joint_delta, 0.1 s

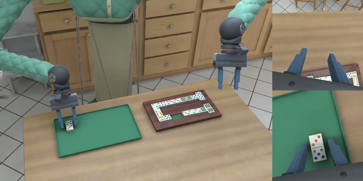R joints 43 37 -66 114 -147 76 46, 715 -60 885, 45 17 -88, 36 -93 0, 45. L joints 91 89 -99 120 -116 56 42, 683 564 1105, 54 2 -84, 5 -100 0, 47. Torso joints 810. Camera 1547 276 1809, -76 -5 -65, -7 100 1

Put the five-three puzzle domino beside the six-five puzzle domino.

R500500500500500500500473
